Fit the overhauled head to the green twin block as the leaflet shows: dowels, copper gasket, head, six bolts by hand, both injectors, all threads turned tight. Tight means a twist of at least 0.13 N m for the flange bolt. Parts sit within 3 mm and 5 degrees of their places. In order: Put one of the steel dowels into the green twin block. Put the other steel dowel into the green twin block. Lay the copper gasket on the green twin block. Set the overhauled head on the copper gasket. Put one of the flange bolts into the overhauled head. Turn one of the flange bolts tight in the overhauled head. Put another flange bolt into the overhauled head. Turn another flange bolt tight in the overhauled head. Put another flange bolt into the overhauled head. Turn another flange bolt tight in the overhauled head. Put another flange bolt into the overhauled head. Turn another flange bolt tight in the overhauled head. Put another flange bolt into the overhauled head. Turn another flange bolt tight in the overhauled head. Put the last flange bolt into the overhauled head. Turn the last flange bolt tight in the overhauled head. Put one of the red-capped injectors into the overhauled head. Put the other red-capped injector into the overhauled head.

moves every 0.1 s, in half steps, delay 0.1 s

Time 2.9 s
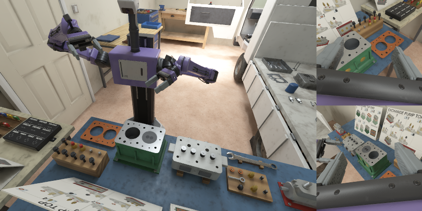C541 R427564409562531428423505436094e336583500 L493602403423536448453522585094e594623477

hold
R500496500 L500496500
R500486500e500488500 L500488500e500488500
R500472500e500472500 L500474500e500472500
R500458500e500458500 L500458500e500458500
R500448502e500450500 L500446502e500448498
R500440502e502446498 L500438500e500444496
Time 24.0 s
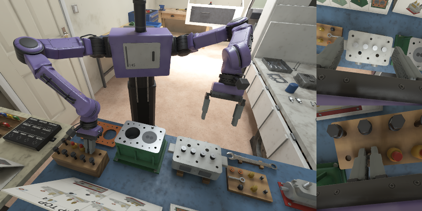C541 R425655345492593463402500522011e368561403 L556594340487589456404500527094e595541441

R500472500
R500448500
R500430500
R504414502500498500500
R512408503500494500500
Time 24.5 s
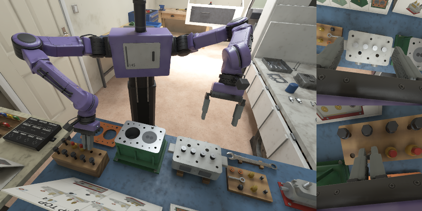C541 R425645345492593463402500521011e366558405 L556594340487589456404500527094e595541441

R536412504500486500500
R566422505500480502500
R596450508500478502500
R616478511500480500500
R626498511500480498500
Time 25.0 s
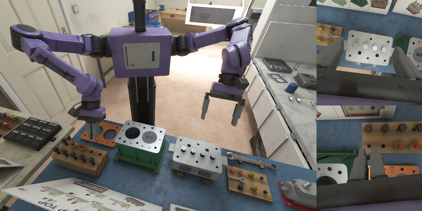C541 R441628347496592462400499508011e373548403 L555594340487589456404500527094e595541441

R626504511500480498500
R614510513500480498500
R594518512500480498500
R560526507500482498500
R530528503500486498500
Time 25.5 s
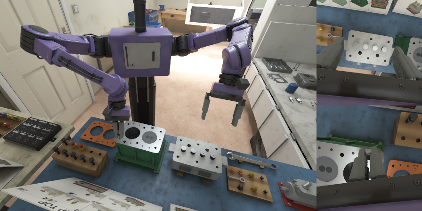C541 R464630349502593462400500494011e388547394 L556594340487589456404500527094e595541441

R510520500
hold
R500502500
hold
hold
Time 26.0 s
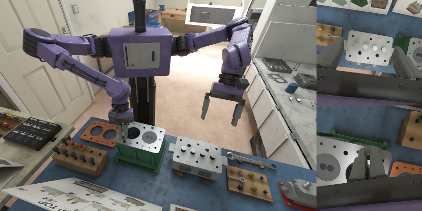C541 R466634349504593463401500489011e390549392 L555594340487589456404500527094e595541441

R498506500
R498512500500500502500
R498518500
R500520500
R500520500
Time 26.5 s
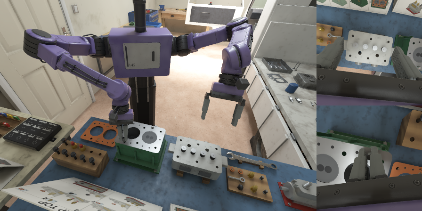C541 R466636349504593463401499489011e391550392 L555594340487589456404500527094e595541441

R500518500
R500516500
R500514500
R500510500
hold
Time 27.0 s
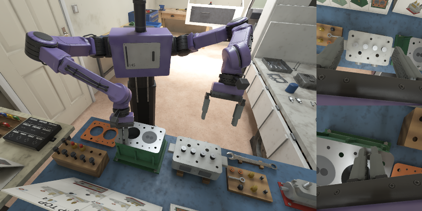C541 R466639349504593462401499489011e392552391 L555593340487589456404500527094e595541441

hold
hold
R500506500502500500517
hold
hold
hold
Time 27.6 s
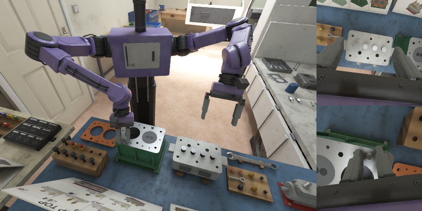C541 R466640349504593463401499489027e392552391 L555593340487589456404500527094e595541441

R500498498
R500484498
R498460500
R496436506
R475434523504504500504
R446454550510510500500
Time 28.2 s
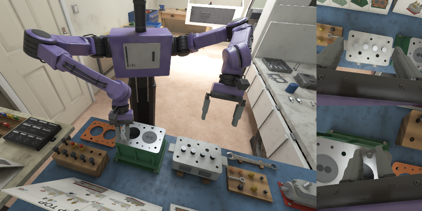C541 R465632349504593463401500489028e388547394 L556594340487589456404500527094e595541441

R419478571516516501503
R402496584518518501500
R398502588520518501503
R396504592520518501500
R402512590520520501503
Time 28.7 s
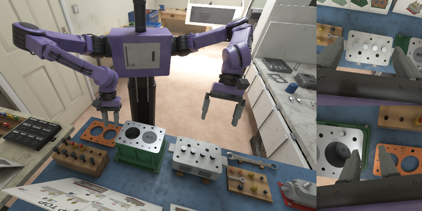C541 R446628366500597474400501501037e368548407 L555594340487589456404500527094e595541441

R406530588522522501500
R421560575524522499500
R439590557524520499500
R460610540522520499500
R475614529518518499500
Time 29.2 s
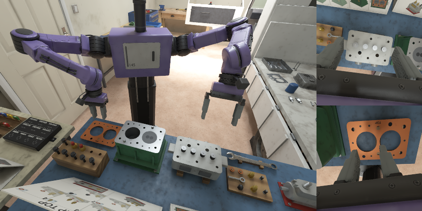C541 R428640383499600491401501517040e355560419 L555593340487589456404500527094e595541441

R483598519514514499500
R487570513510510498500
R492540508506506498500
hold
hold
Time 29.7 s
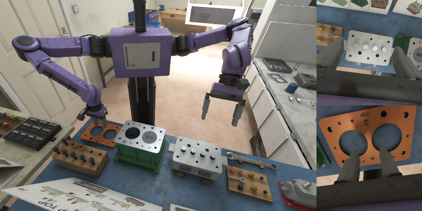C541 R425657387500600500404500526040e356564416 L556594340487589456404500527094e595541441

hold
R502508500
R500518500
R500536500
R500546500
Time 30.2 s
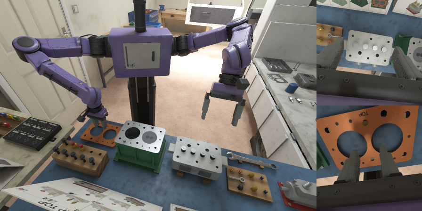C541 R425660387500600500404500526040e357564415 L556594340487589456404500527094e595541441

R500554502500502500500
R500554500
R500544500
R500532500
R500516500
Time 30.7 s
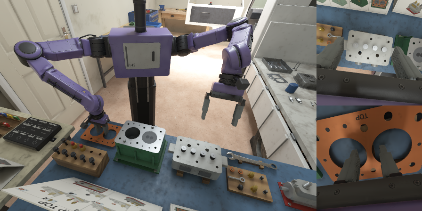C541 R425672387499600500404499527040e361567409 L556594340487589456404500527094e595541441

hold
hold
R500500502498500500460
hold
hold
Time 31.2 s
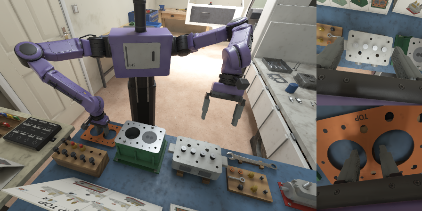C541 R425673387500600499404500527040e361568409 L556594340487589456404500527094e595541441

hold
hold
hold
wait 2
R500486498
R500470498
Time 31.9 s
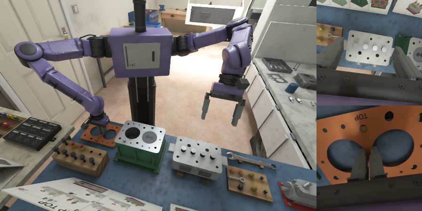C541 R425672387500600499404500527010e361568410 L556594340487589456404500527094e595541441

R502448500500498500500
R502434502500494500500
R502430502500482500500
R502434500502470500500
R502442498502462500500
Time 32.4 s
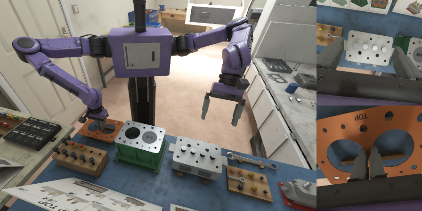C541 R425660387500600499402500520010e357564414 L556594340487589456404500527094e595541441

R502446498500458500500
R502448500500456500500
R502448500500456500500
R500448500500456500500
R502448500500456500500
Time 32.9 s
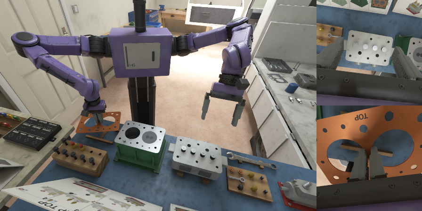C541 R425646387500600500402500483010e355560420 L556594340487589456404500527094e595541441

R502448500500458500500
R502450498500458500500
R502450498500458500500
R506452498500456502500
R512458495500456502500
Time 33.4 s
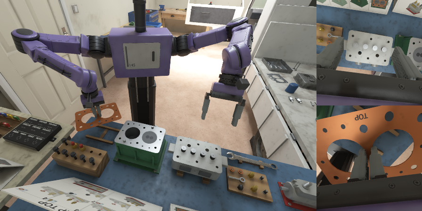C541 R426634386501600500413500450010e354557423 L555594340487589456404500527094e595541441

R518468491500456500500
R529480487500456500500
R535488483500458500500
R543496482500458500500
R545498480500458500500
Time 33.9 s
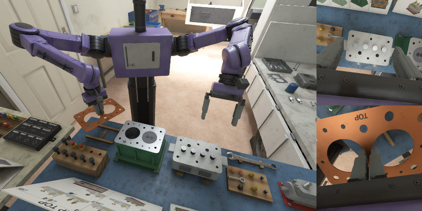C541 R432630383500600500436500423010e360549417 L555594340487589456404500527094e595541441

R547500478500456498500
R547500478500456498500
R547500480500456498500
R547500480500456500500
R547500478498456500500
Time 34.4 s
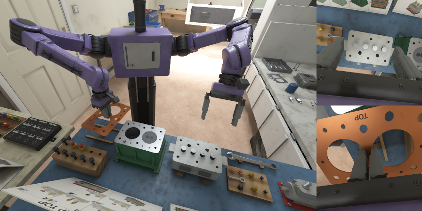C541 R443630379500600500467500406010e371544407 L555594340487589456404500527094e595541441

R547500478500458498500
R547500478500458498500
R547500480500458498500
R547500480498456500500
R547500480498456500500
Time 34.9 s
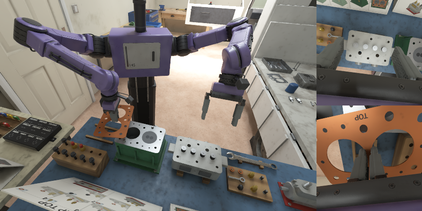C541 R454630373500600500501500400010e381543400 L555594340487589456404500527094e595541441

R547500478500456500500
R547500478500458498500
R547500478500458498500
R545500480500456500500
R547500480500456500500
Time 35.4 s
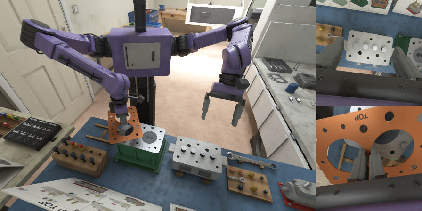C541 R465631368500600501536500407010e392543394 L555594340487589456404500527094e595541441

R547500480500458500500
R547500478498458498500
R545500478498456498500
R545500480498456500500
R545500480500456500500
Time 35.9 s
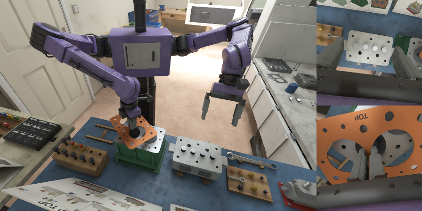C541 R476631363500600500566500425010e403544390 L556594340487589456404500527094e595541441

R543502482500458500500
R537506484500458500500
R526510489500458500500
R516514493500456498500
R506520498500458498500
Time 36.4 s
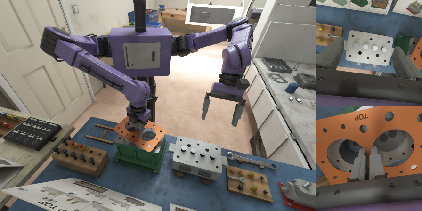C541 R483633360500600501588501452010e411547388 L556594340487589456404500527094e595541441

R500520500498462500500
R500516500498470500500
R500510500500480500500
R500506500500490500500
hold
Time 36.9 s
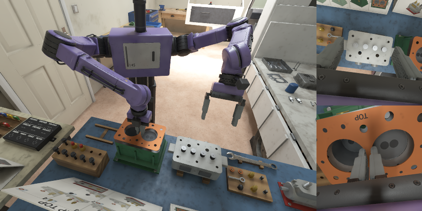C541 R484637360500600500596500472010e411549387 L556594340487589456404500527094e595541441

hold
hold
R500502502502500500500
R498508504
R498514504
R498516502
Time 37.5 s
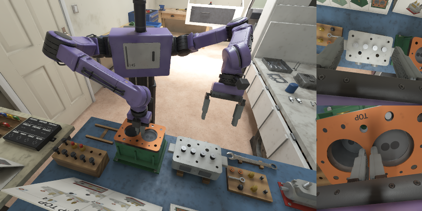C541 R483638360500600501596500473010e411550387 L556594340487589456404500527094e595541441

R500514500
R500514500
hold
hold
hold
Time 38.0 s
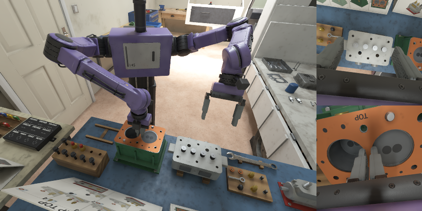C541 R483641360500600501596500473010e412551386 L556594340487589456404500527094e595541441

R500500500500498500519 L502506500502504498500
L506512500502510496500
R500488500 L512524499504522492500
R500474500500502500500 L516532497504530490496
R504450500500504500500 L520540497507538488500
R510438498500510500506 L522542497507540488500
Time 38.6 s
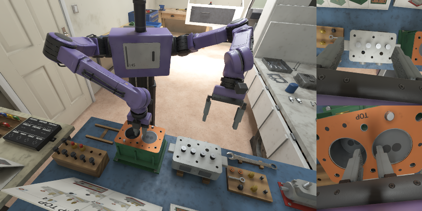C541 R483639360500600501596500473029e411550387 L557597340486590459408503538090e595543440

R522446497500522500500 L522544499509542488500
R534468493500532500505 L522544499507542488496
R542488492500540500500 L524544497507542488500
R544496490500542500505 L524544495507540488500
R544500490500542500500 L524544497507540488500
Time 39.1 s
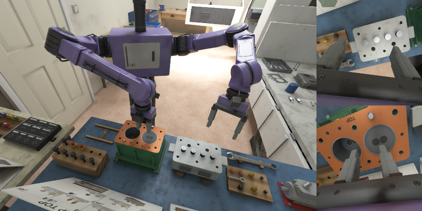C541 R490629359500600501588500453045e417547388 L563608339483594471428508569086e594548435

R544500492500542500505 L522544497507542486496
R544500492500542500500 L524544499507542486500
R544500492500542500505 L524544497507542486500
R544500492498542498500 L526544497507542488500
R544500492498542498505 L526544497507542488496
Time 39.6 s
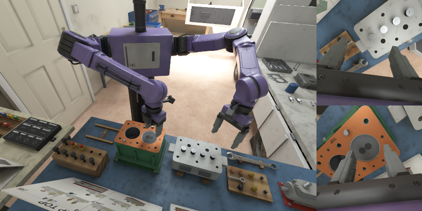C541 R500629357500600501567501426055e427550387 L569619338485597482456510589082e591551429

R544500492498544500500 L524544497509540488500
R544500492500544500505 L524542497507540486500
R544500492500542500500 L524542497507542486500
R542500490500542498505 L526542497507542486496
R542500492498542500500 L526542497507542486500
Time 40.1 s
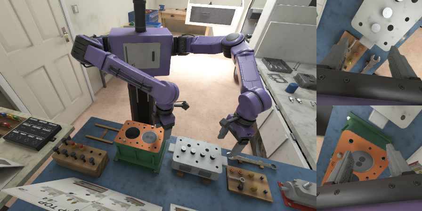C541 R511629355500600501538501407070e438553389 L574629337490599492489507599074e587556423

R540502492498542500500 L526542495507540488500
R534510493498542500500 L524542497507540488500
R526518495500542500500 L522538497507536488500
R516528497500542500500 L518530497504530490500
R510534498500542498503 L512520499502520494497
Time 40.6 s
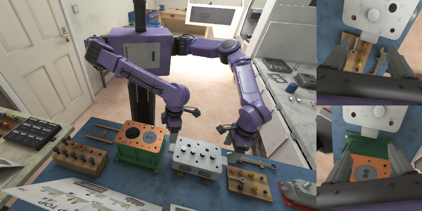C541 R519632353500600500505500400070e447558391 L580638336498600499521501598074e582561417

R504536498498540498500e512512501 L506508498502510496497
R502538500498536500500e510516500
R500530500498528500500e508510500 L500500500
R498520500500520500500e500512498
R498510500
